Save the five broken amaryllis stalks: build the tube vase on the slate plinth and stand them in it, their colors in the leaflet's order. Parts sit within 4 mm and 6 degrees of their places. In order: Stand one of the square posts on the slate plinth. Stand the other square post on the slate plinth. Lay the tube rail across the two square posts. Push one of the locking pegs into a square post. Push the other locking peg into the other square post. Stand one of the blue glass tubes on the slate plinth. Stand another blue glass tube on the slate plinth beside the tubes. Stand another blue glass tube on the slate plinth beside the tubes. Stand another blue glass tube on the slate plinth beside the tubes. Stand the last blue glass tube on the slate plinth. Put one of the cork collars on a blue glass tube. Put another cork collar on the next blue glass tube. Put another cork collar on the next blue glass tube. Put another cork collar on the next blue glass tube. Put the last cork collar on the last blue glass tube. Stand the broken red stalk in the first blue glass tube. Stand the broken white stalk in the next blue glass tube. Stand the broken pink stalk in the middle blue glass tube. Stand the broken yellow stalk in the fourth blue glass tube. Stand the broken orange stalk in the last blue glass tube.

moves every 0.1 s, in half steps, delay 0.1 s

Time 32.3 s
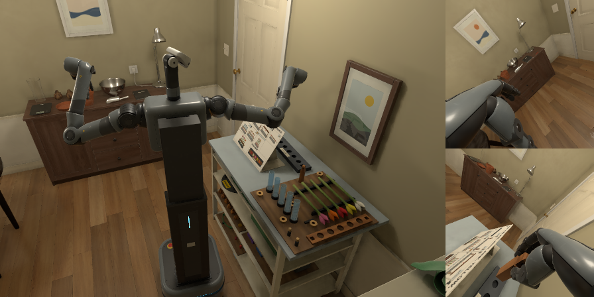C534 R593695679501600502455499590018t517530623i525565624m506565624r486542557e564677586 L309667636501600500526500404096t517513622i529394623m506393625r482393621e316691560

R500464503
R502488517500502500500
R504530531500504500500
R507566540498504499500
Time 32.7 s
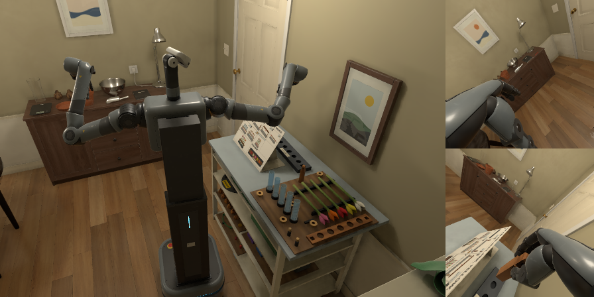C534 R593691680501600502456499590018t517530623i525565624m506565624r486542557e565676588 L308667636501600500526500403096t517513622i529394623m506393625r482393621e316691560

R508586543500504500500e500510517
R509594542500506500500e498512516
R507594540501506498500e499516524
R507592540501506498500e497520530
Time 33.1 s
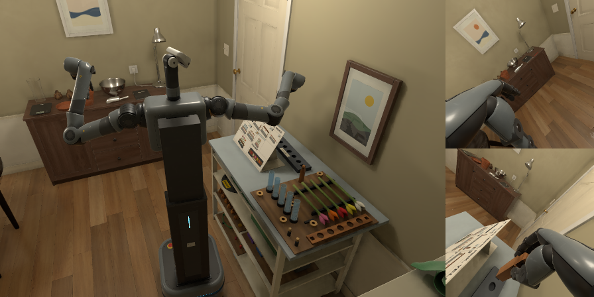C534 R595708689500600501459499591018t517530623i525565624m506565624r486542557e564677592 L309667636501600500526500403096t517513622i529394623m506393625r482393621e316691560

R506592542e495518534
R506594542501504498500e493524540
R508594543501506498500e489530544
R508596543500506500500
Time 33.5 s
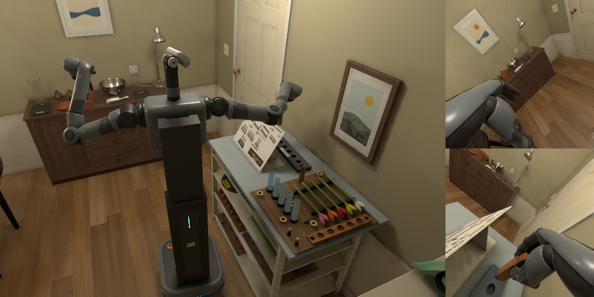C534 R596728698501600500462500593018t517530623i525565624m506565624r486542557e563681600 L308667636501600500526500403096t517513622i529394623m506393625r482393621e316691560

R506592542501504498500
R504586535501504498500
R502580527501504498500
R501562516
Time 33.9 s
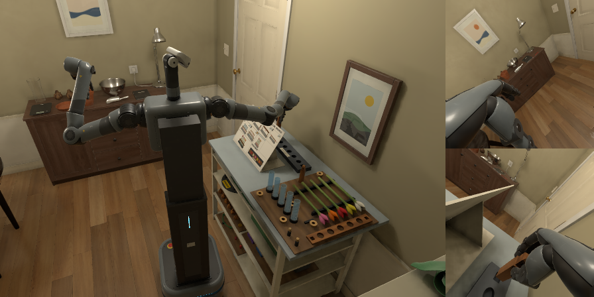C534 R598748707501600500466500594018t517530623i525565624m506565624r486542557e559689612 L309667636501600500526500403096t517513622i529394623m506393625r482393621e316691560

R501544506
R500522500
hold
hold
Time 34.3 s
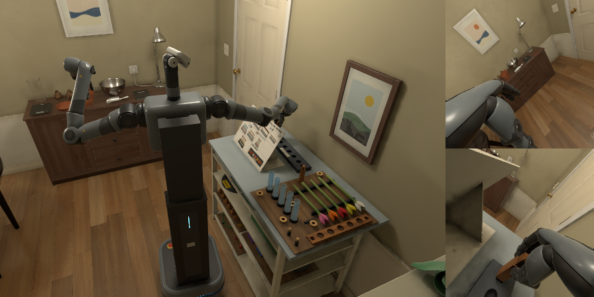C534 R598758709501600500467500594018t517530623i525565624m506565624r487542557e556693617 L309667636501600500526500403096t517513622i529394623m506393625r482393621e316691560

hold
hold
hold
hold
R504506501
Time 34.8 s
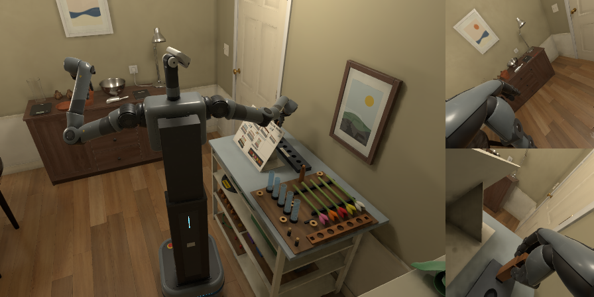C534 R598758709501600501467500594018t517530623i525565624m506565624r486542557e556694617 L309667636501600500526500403096t517513622i529394623m506393625r482393621e316691560

R509512502500498503500
R508514503
R506514502502498501500
hold
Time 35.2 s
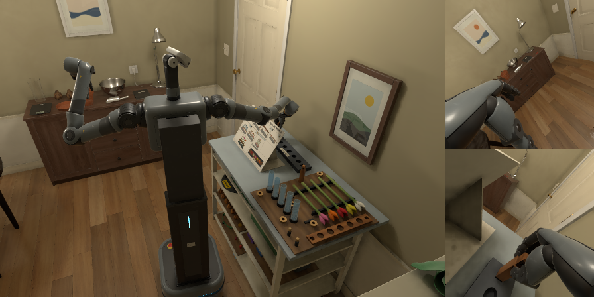C534 R599761709500600501466499594018t517530623i525565624m506565624r486542557e554694621 L309667636501600500526500403096t517513622i529394623m506393625r482393621e316691560

R502502501
R502502501
R500506503
R499506504
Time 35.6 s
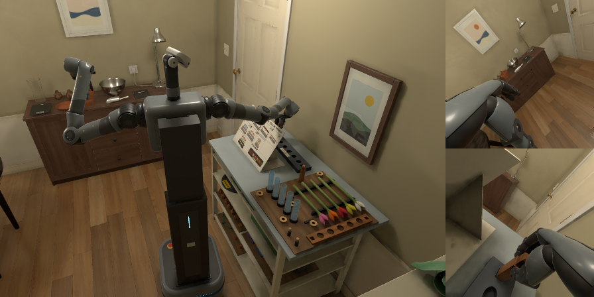C534 R600762709500600501465499594018t517530623i525565624m506565624r486542557e553694623 L309667636501600500526500403096t517513622i529394623m506393625r482393621e316691560

R500508503
R502508501
R500508500
hold
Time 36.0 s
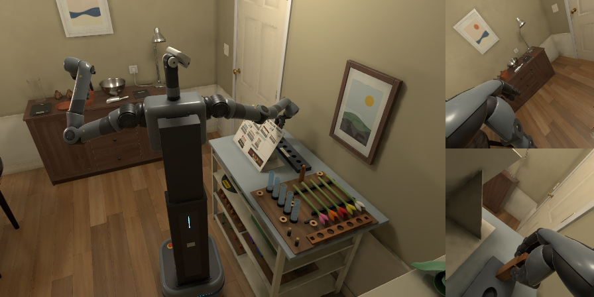C534 R600764710500600501465499594018t517530623i525565624m506565624r487542557e552694626 L309667636501600500526500403096t517513622i529394623m506393625r482393621e316691560

hold
hold
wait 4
R500506500
R500516500
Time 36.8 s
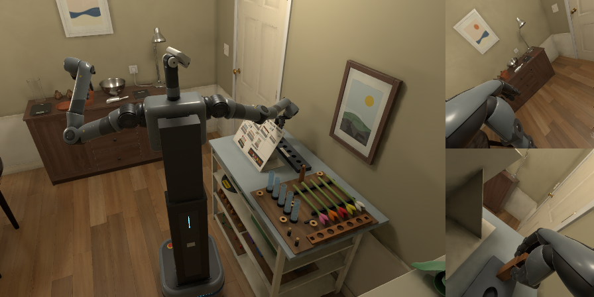C534 R600764710500600501465499594018t517530623i525565624m506565624r486542557e552694626 L309667636501600500526500403096t517513622i529394623m506393625r482393621e316691560

R500520500
R499518502
R499510502
Rt502517495i499490497r500501499
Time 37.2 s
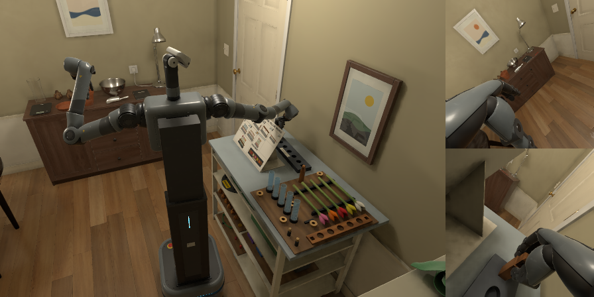C534 R600768710500600501465499594018t517530623i525565624m506565624r486542557e550695629 L309667636501600500526500403096t517513622i529394623m506393625r482393621e316691560

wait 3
Rt501509498i500495499m500496499
Rt499500500i500500501m500499500
Rt500499500i500501500m500501500
Rt500499500i500502500m500502500
Rt500499500i500502500m500502500
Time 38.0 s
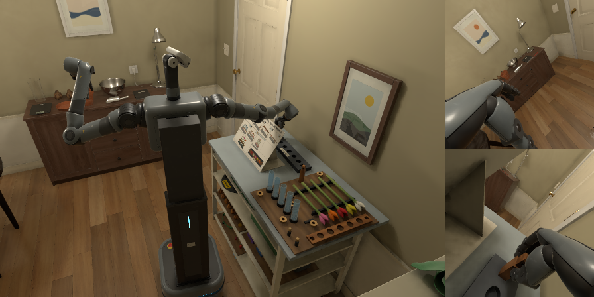C534 R600768710500600501465499594021t517528623i525566625m506565625r486543556e550695630 L308667636501600500526500403096t517513622i529394623m506393625r482393621e316691560

Rt500498500i500503500m500503500
Rt500495500i500504500m500504500r500498504
Rt500495500m500504500r500499505
Rr500499505
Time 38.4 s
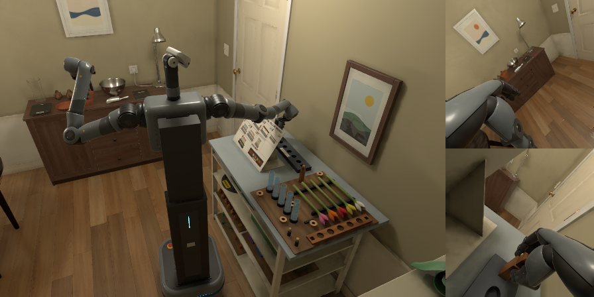C534 R600768710500600501465499594027t517525623i526569625m506569625r486543557e550695630 L309667636501600500526500403096t517513622i529394623m506393625r482393621e316691560

Rr500499506
hold
Rr500499504
R501492498
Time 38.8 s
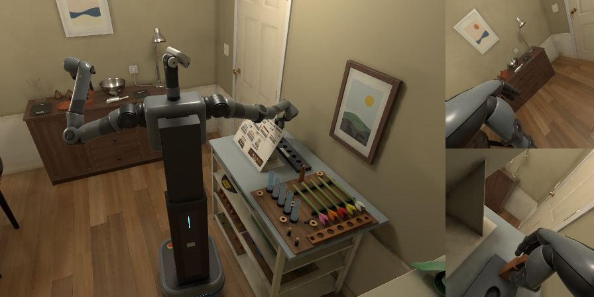C534 R600768710500600501465499594032t517522623i526571625m506571625r487541564e550695630 L308667636501600500526500403096t517513622i529394623m506393625r482393621e316691560

R501478498r500500502
R500462500
R500452500r500500501
R500454500
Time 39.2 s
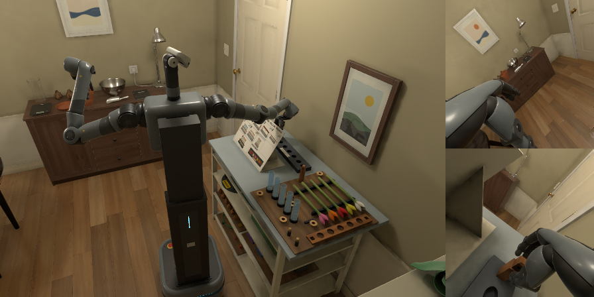C534 R600764710500600501465499594033t517522623i526571625m506571625r487541567e552694626 L309667636501600500526500403096t517513622i529394623m506393625r482393621e316691560

R500462500
R497478500
R500492500
R500498500
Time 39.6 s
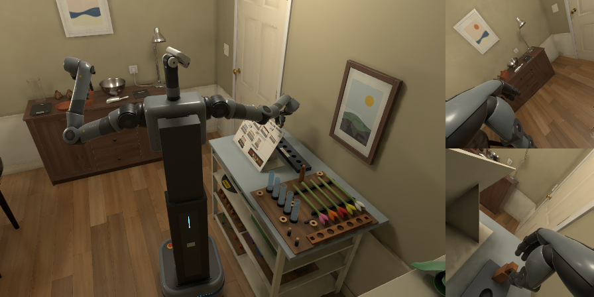C534 R600756710500600501465499594033t517522623i526571625m506571625r487541567e555692621 L308667636501600500526500403096t517513622i529394623m506393625r482393621e316691560

hold
hold
R501478498e509488492
R500456500e515478484
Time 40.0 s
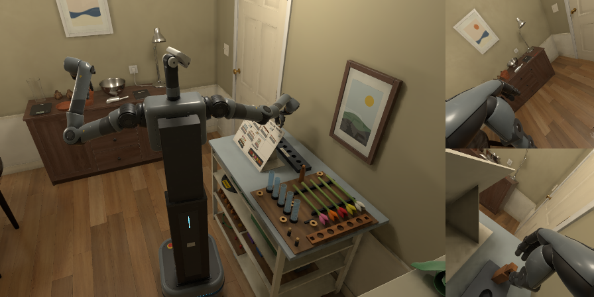C534 R600756710500600501465499594033t517522623i526571625m506571625r487541567e555692621 L309667636501600500526500403096t517513622i529394623m506393625r482393621e316691560

R500450500e514478485
R498460499e512482491
R498478499
hold
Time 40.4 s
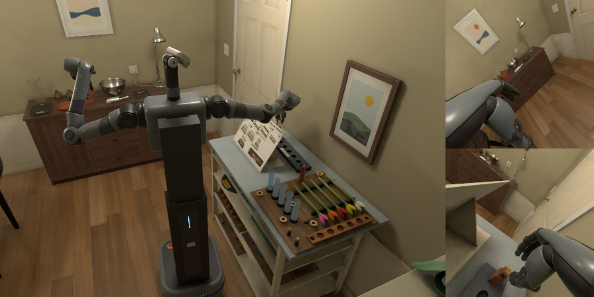C534 R600746710500600501465499594033t517522623i526571625m506571625r487541567e558688618 L308667636501600500526500403096t517513622i529394623m506393625r482393621e316691560

hold
hold
R500500500
hold
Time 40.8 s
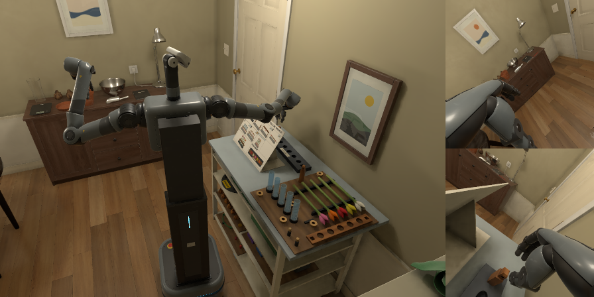C534 R600746710500600501465499594033t517522623i526571625m506571625r487541567e558688618 L309667636501600500526500403096t517513622i529394623m506393625r482393621e316691560

B500500498
B500500495
B499500489
B499500484
B499500479
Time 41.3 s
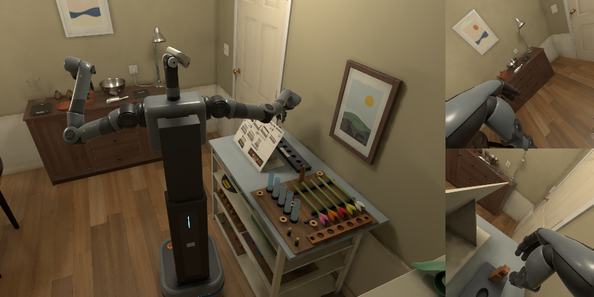C534 R602745708500600501466499594033t517522623i526571625m506571625r487541567e559688616 L309667638501600500525500403096t517513622i529394623m506393625r482393621e316691562

R502500497 B499500476
L502500501 B498500472
B498500469
B498500465
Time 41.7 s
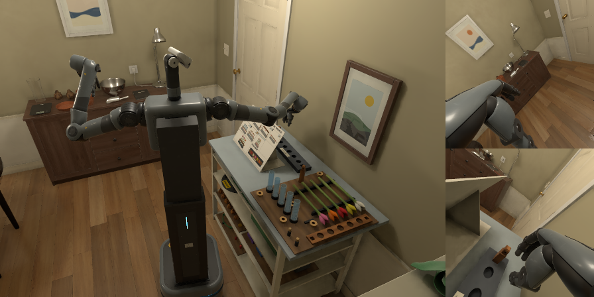C534 R612746695500600501473499596033t517522623i526571625m506571625r487541567e562688607 L315667646501600500518500402096t517513622i529394623m506393625r482393621e316691570

B498500460
R503500499 B498500456
B497500453
B497500450
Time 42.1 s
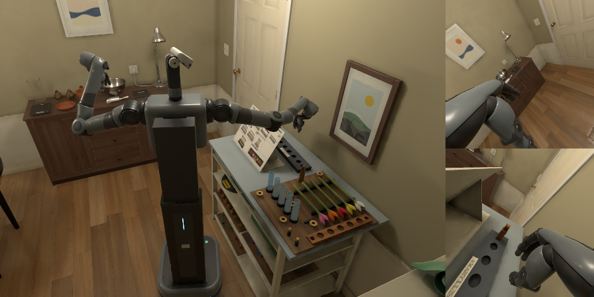C534 R626745674500600501485499599033t517522623i526571625m506571625r487541567e567688592 L326667660501600500506500400096t517513622i529394623m506393625r482393621e318691584

L500500500 B497500446
B497500442
B496500439
R501500498 B496500436
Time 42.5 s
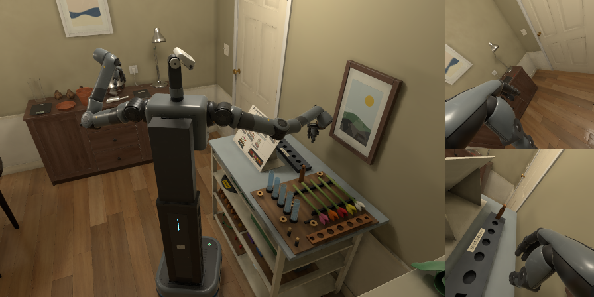C534 R642745642501600501501499600033t517522623i526571625m506571625r487541567e570688571 L343668676500600500490500400096t517513622i529394623m506393625r482393621e323691602

L502498499 B496500433
B496500430
B496500427
B496500425
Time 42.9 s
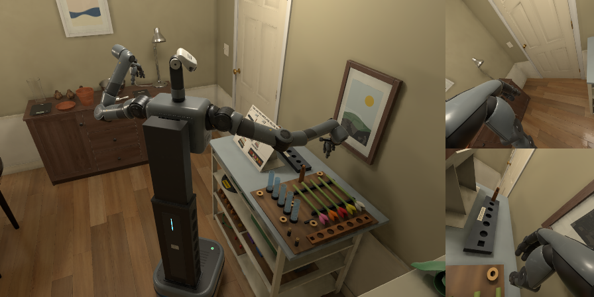C534 R653746599501600501520499598033t517522623i526571625m506571625r487541567e569688544 L368667692500600499471500404096t517513622i529394623m506393625r482393621e333691624

B496500422
B495500420
B495500418
B495500417
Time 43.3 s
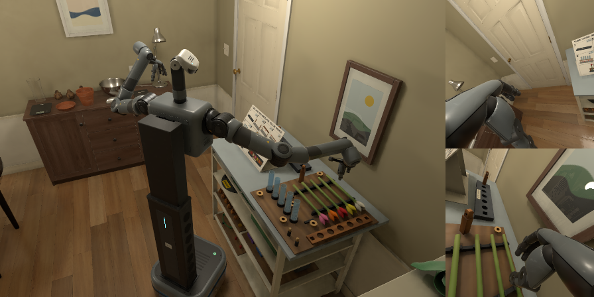C534 R656746548501600501542499591033t517522623i526571625m506571625r487541567e561688514 L399667704500600499450500413096t517513622i529394623m506393625r482393621e350691645

B495500415
B495500413
R499500498 B495500412
L500500500 B495500412
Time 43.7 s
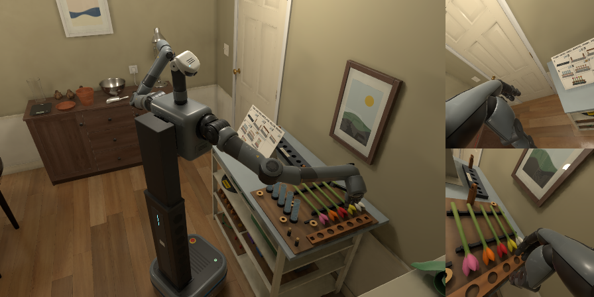C534 R646746493501600501563499577033t517522623i526571625m506571625r487541567e545688484 L436667708500600499430500429096t517513622i529394623m506393625r482393621e373691664

B495500411
R498498501 B495500410
B494500410
B494500410
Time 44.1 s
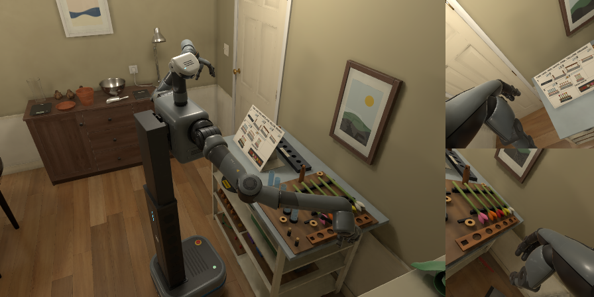C534 R621746441501600500581499558033t517522623i526571625m506571625r487541567e521688458 L474667703500600499414500449096t517513622i529394623m506393625r482393621e402691676

B495500410
B495500410
B495500411
R500500500 B495500412
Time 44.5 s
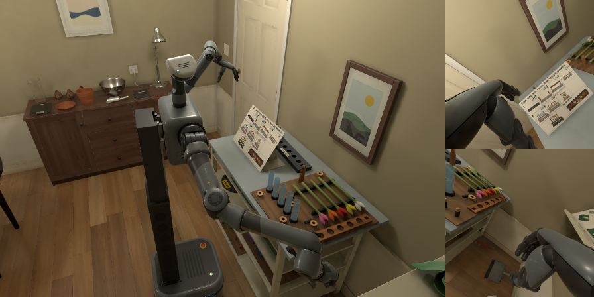C534 R582745396501600500594499535033t517522623i526571625m506571625r487541567e490687438 L510667688500600499403500474096t517513622i529394623m506393625r482393621e433691681

B495500413
B494500415
B494500416
B495500418
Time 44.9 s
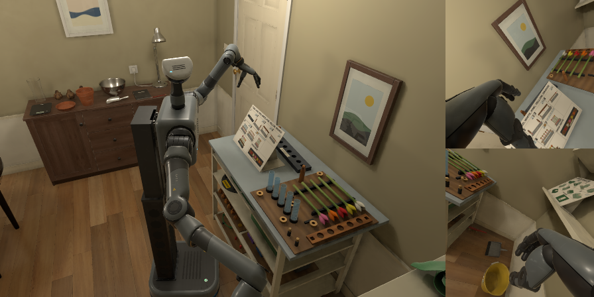C534 R535746364501600500600499510033t517522623i526571625m506571625r487541567e457687428 L539667664499600500400499499096t517513622i529394623m506393625r482393621e464691677

B496500419
B495500422
B495500424
B496500427
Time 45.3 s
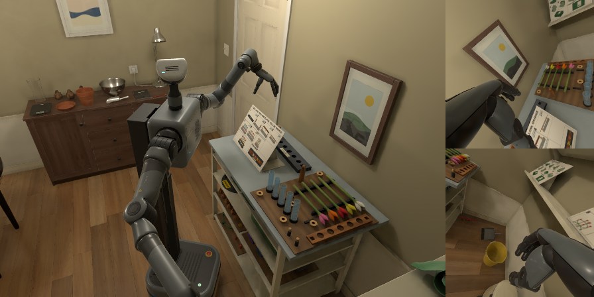C534 R485746346501600499599499486033t517522623i526571625m506571625r487541567e425687427 L561667637499600500403500523096t517513622i529394623m506393625r482393621e490691667

B496500429
L500500502 B495500432
R502500500 B496500435
B496500438
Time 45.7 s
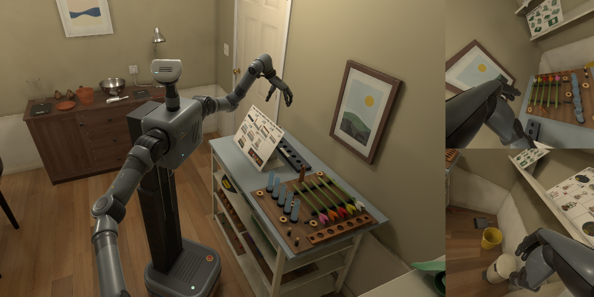C534 R438746340501600499594499465033t517522623i526571625m506571625r487541567e396688432 L573667609499600500410500543096t517513622i529394623m506393625r482393621e511691653

B496500442
B496500445
R502498502 B497500449
B497500453
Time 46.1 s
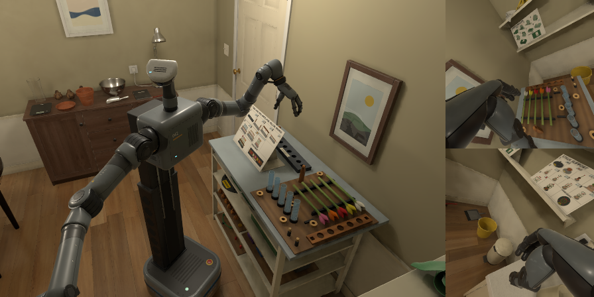C534 R399746343501600499586499449033t517522623i526571625m506571625r487541567e374688441 L580667583499600500419500558096t517513622i529394623m506393625r482393621e526691638

L501500502 B497500457
B498500460
B498500464
B498500469
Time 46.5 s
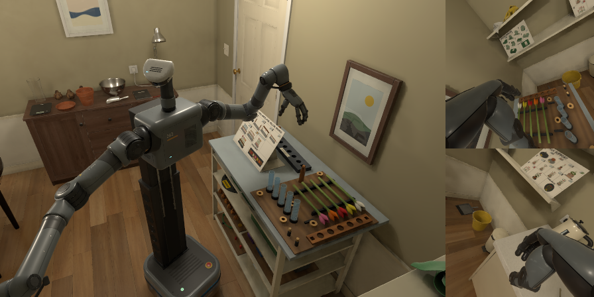C534 R371745350501600499579498438033t517522623i526571625m506571625r487541567e359688450 L581667564499600500427500569096t517513622i529394623m506393625r482393621e535691625

R502500499 B498500474
L501500502 B499500477
L501500502 B499500481
B499500485
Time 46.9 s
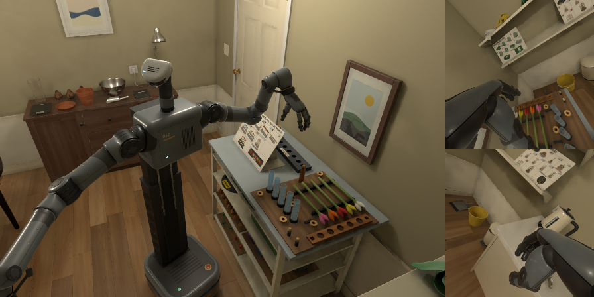C534 R353746356501600499573498432033t517522623i526571625m506571625r487541567e350688457 L581667552499600500433500575096t517513622i529394623m506393625r482393621e540691616

R502500499 L501500502 B499500490
B499500494
B497500498
B488500500
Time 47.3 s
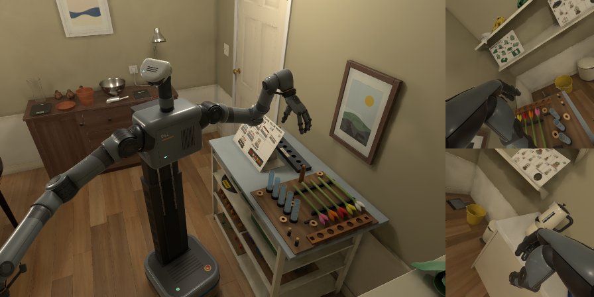C534 R346746358501600499571499429033t517522623i526571625m506571625r487541567e346688460 L580667547499600500436500577096t517513622i529394623m506393625r482393621e542691613

R501498502 B473500501
B459500499
R490494512499500498500 B451500497
B451500497
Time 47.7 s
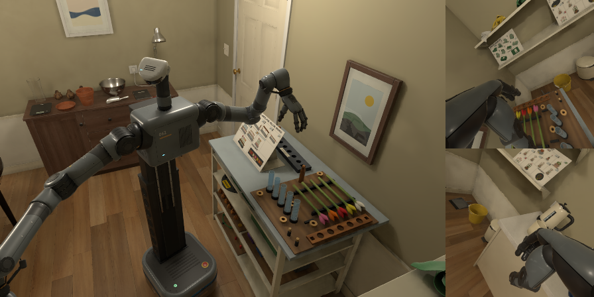C534 R342746365500600499571499430033t517522623i526571625m506571625r487541567e340688467 L575668554499600501436499576096t517513622i529394623m506393625r482393621e535691621

B458500498
B472500498
B488500499
B499500504
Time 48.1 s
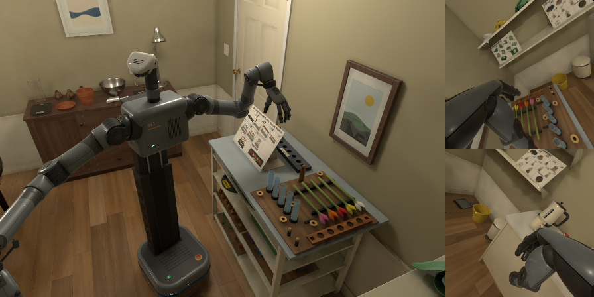C534 R327745382502600498571498429033t517522623i526571625m506571625r487541567e328688481 L561666571500600499436501577096t517513622i529394623m506393625r482393621e524691635

B503500512
B504500520
B504500527
R498496505 L497498511 B504500532
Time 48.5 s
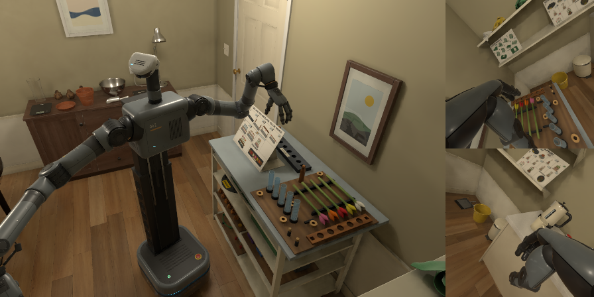C534 R333746377501600499572499431033t517522623i526571625m506571625r487541567e330688479 L563668571499600500434499575096t517513622i529394623m506393625r482393621e523691637

R503498501 B505500537
B507501542
B508501547
B509501552
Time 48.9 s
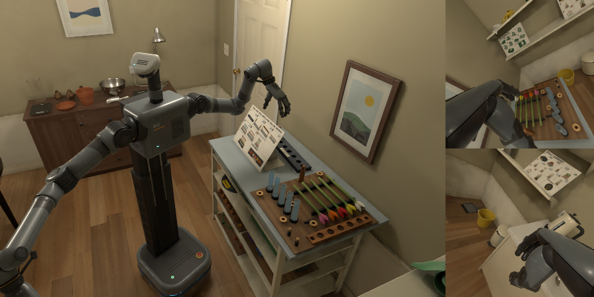C534 R356745370501600499579498439033t517522623i526571625m506571625r487541567e343688470 L564667587500600500427500568096t517513622i529394623m506393625r482393621e518691647

R501498502 B510501556
B510501562
R502498501 L499500504 B511501566
B511501571
